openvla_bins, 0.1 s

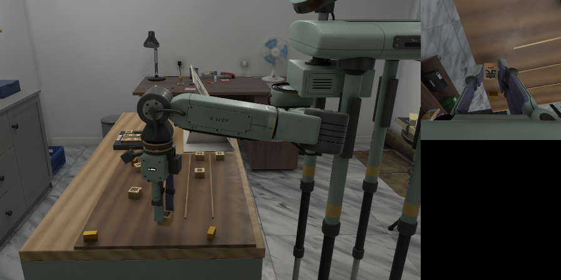R -112 159 806, 0 94 35, 21 -34 92, 29. Base. Camera 508, 0 -94 -35

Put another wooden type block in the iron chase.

124 122 140 128 142 132 45 128 128 128
